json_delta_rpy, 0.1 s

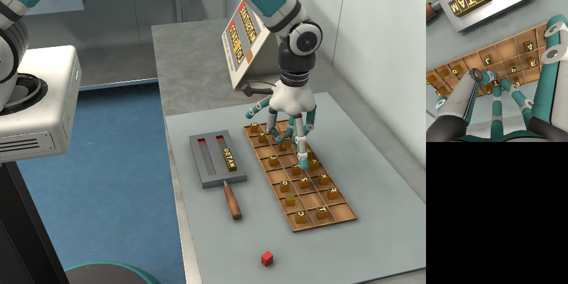R 623 -6 81, -4 -1 -100, 95 30 -4, 16, tips 0 -15 147, 108 -35 133, 9 12 146, -10 14 147, -110 -36 132. Base. Camera 345 -717 656, 11 78 -61, 98 -17 -4

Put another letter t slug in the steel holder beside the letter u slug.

{"arm": {"position": {"x": -20.2, "y": 7.3, "z": 1.8}, "grip": 0.07}}
